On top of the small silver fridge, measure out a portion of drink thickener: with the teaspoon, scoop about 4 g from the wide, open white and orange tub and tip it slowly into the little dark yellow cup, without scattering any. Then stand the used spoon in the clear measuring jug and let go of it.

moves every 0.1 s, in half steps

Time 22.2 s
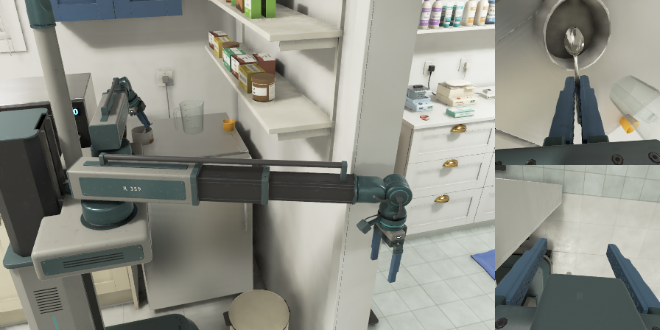C528 R587698470500600500523500403080e563635473 L381691711529589534513461591006e367635666

L502496496477506477500
L502498496475516484500
L502502499478522492500
L499504498482524499500
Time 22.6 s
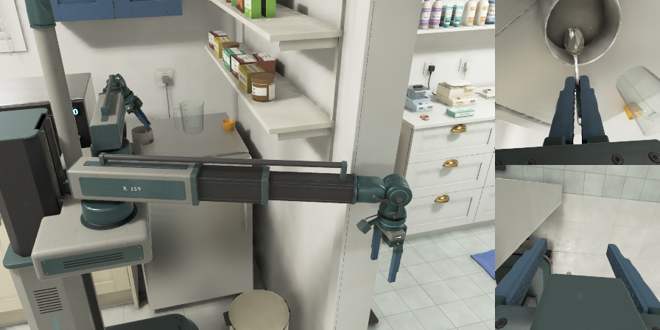C528 R587698470500600500523500403080e563635473 L382691711543589515518475595006e360635677

L499504498482526504500
L499504498484526505500
L499504498486526505500
L499502498489524506500
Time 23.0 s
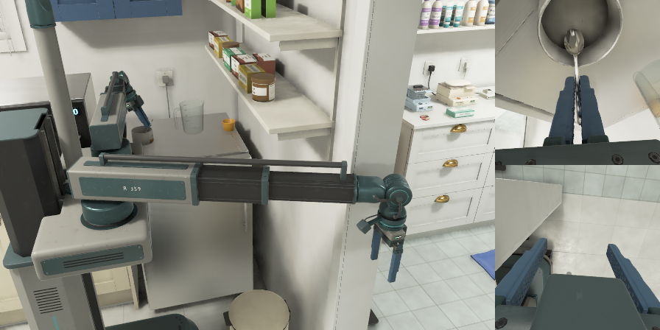C528 R587698470500600500523500403080e563635473 L381693711541591496537487592006e361635689

L499502498489522506500
L497502500491520507500
L496504501493520511500
L496504501496518511500
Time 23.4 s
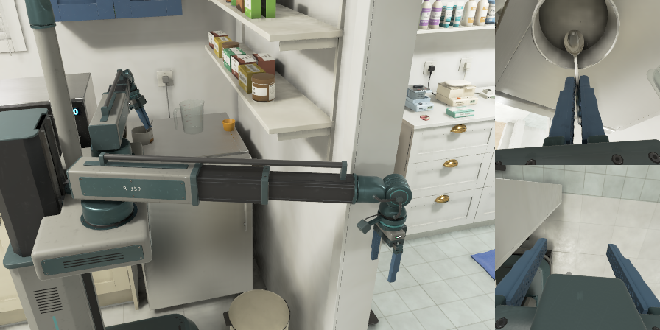C528 R587698470500600500523500403080e563635473 L381694711533593484552496585006e364635697

L494506502499512511500
L491506505504508512500
L491508505507504512500
L491506505507500512500
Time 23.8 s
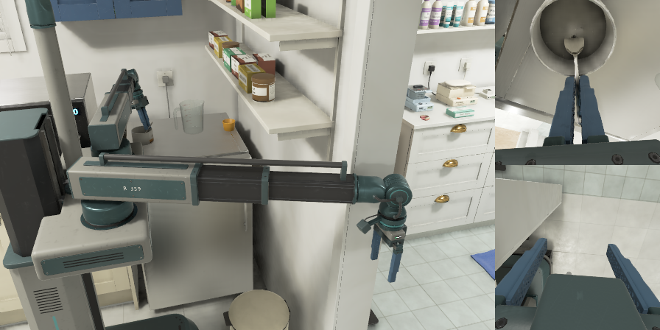C528 R587698470500600500523500403080e563635473 L380695712524596483558500581006e368635698

L489506506509500511500
L489506506510500513500
L491506505510500513500
L492504503510500513500
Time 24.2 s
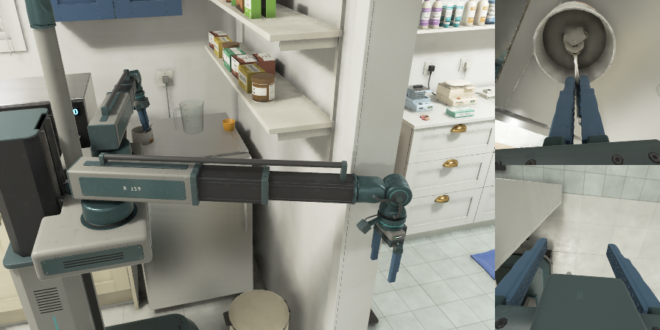C528 R587698470500600500523500403080e563635473 L378697713515598490558500582006e371635695

L492502503510500513500
L492502503510500513500
L494500502508500514500
L496500501509500515500
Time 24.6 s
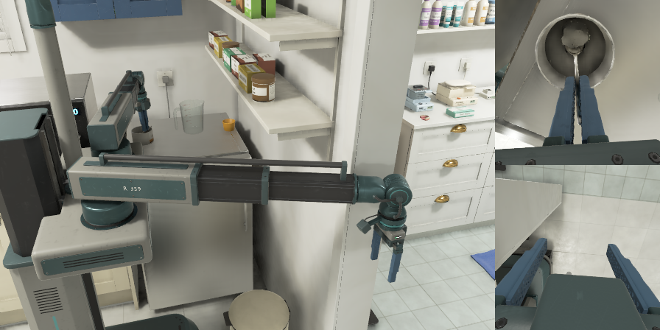C528 R587698470500600500523500403080e563635473 L377698714506600496558500581006e375635692

L497498500511500514500
L500498497511500514500
L504496495511500514500
L507494492512500516500
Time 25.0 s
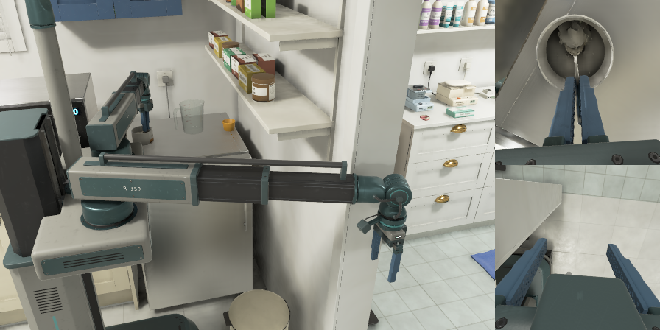C528 R587698470500600500523500403080e563635473 L377698714494600505558500581006e381635686

L508492491512500516500
L509490493511500517500
L509488493512500519500
L511486491514500517500
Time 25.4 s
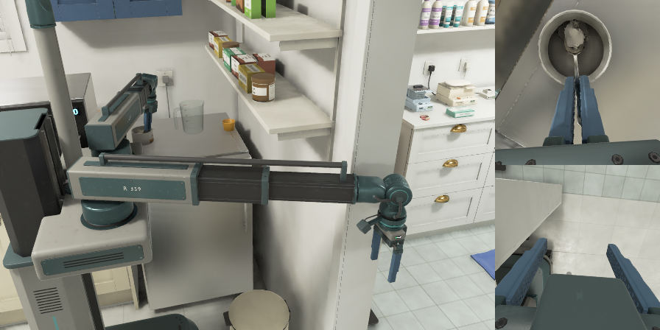C528 R587698470500600500523500403080e563635473 L379696712480597514558500581006e390635679

L510484490515500519500
L508480491513500520500
L509478493516500521500
L508474494516500521500
